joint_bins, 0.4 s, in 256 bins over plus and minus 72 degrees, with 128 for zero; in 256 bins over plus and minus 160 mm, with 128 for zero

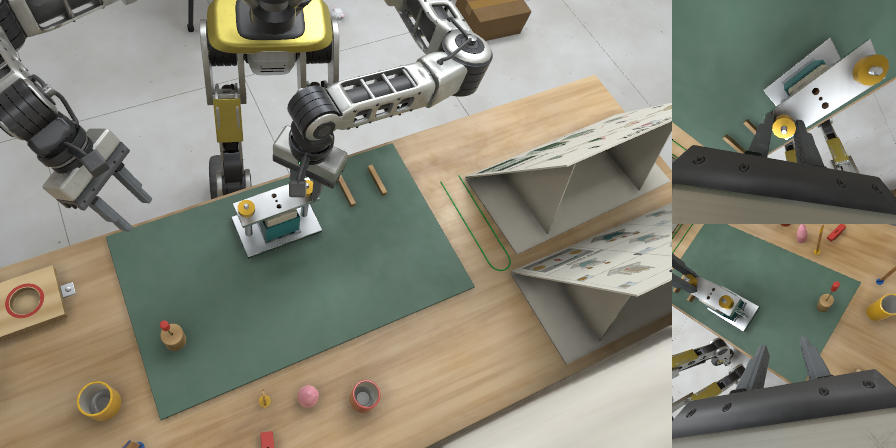R joints 93 58 -73 88 -74 82 -28, 524 -250 191, 27 45 -85, 86 -51 0, 44. L joints 95 16 -84 85 -86 98 36, 460 27 118, 0 0 -100, -54 -84 0, 29. Torso joints 324. Base. Camera 949 -64 959, -44 14 -89, 12 99 10

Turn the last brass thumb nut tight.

128 128 128 128 128 128 128 101 127 128 130 128 127 129 46 1 128 128 128 128
